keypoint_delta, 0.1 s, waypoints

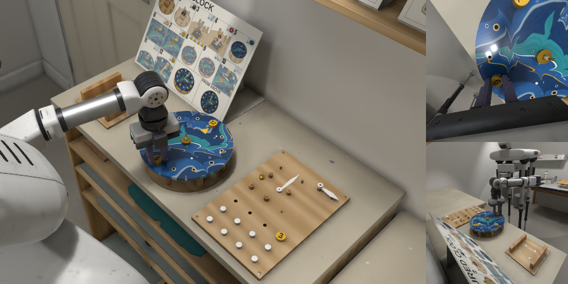R -127 952 873, 0 100 0, 90 0 44, 23. Base. Camera 1020, 1 72 70, 100 -2 0

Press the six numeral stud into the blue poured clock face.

R500499501490500494509501502 B500500500
